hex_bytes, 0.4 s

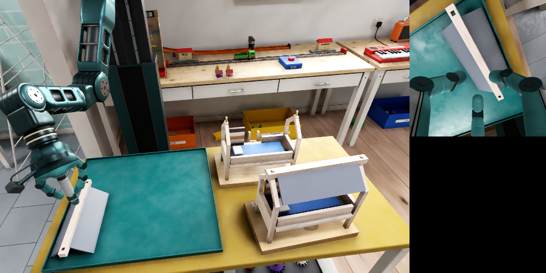R -354 486 415, -1 100 2, -61 -2 79, 40, tips 0 -28 152, 24 14 153, -25 14 153. Base. Camera 619, -2 61 79, 100 4 0

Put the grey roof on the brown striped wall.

84280792F82D7F585ABBA800800800800800800800800800800800800
